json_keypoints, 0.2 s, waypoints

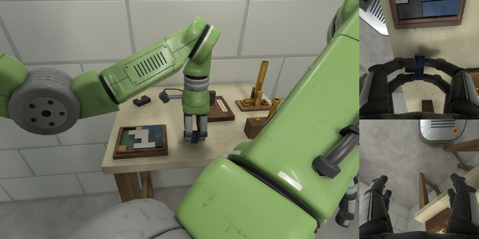R 394 -237 106, 0 0 -100, 0 100 0, 126, tips 18 -74 147, 18 74 147, -18 74 147, -18 -74 147. L 456 20 35, 0 -1 -100, 74 67 0, 13, tips 18 15 130, 18 -14 130, -18 -14 130, -18 15 131. Base. Camera 112 -220 383, 62 53 -58, 65 -76 0
{"right": {"points": [394.1, -237.1, 225.9, 393.8, -310.0, 105.8, 393.8, -163.9, 106.0], "thumb": [18.4, -73.8, 146.7], "index": [18.4, 73.6, 146.7], "middle": [-18.4, 73.6, 146.7], "ring": [-18.4, -73.6, 146.7]}, "left": {"points": [455.2, 21.2, 155.0, 468.0, 31.5, 34.9, 443.2, 9.2, 35.0], "thumb": [18.4, 15.2, 130.0], "index": [18.4, -14.3, 130.1], "middle": [-18.4, -14.5, 130.5], "ring": [-18.4, 14.9, 130.6]}, "base": [0.0, 0.0, 0.000]}

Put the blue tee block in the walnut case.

{"right": {"points": [393.6, -236.8, 226.1, 393.4, -309.8, 106.1, 393.4, -163.7, 106.2]}, "left": {"points": [425.6, 50.2, 168.4, 432.2, 56.6, 48.4, 417.5, 42.9, 48.5], "thumb": [18.4, 10.2, 127.0], "index": [18.4, -5.3, 125.1], "middle": [-18.4, -3.5, 124.5], "ring": [-18.4, 3.9, 124.6]}}
